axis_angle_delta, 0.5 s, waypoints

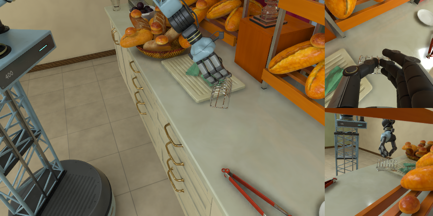R 885 260 182, 63 -15 -77, -13 -99 8, 0, tips 0 -12 176, 30 17 178, 0 7 177, -30 17 178. Camera 860 -654 744, -20 75 -63, 98 21 -6

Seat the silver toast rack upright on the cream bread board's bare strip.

position: -8.9 10.2 0.1; rotation: -0.37 0.04 0.93 35.5; gripper: 0.1; thumb: 0.0 0.1 -0.1; index: 0.0 0.0 0.0; middle: 0.0 -0.3 -0.2; ring: 0.0 0.0 0.0
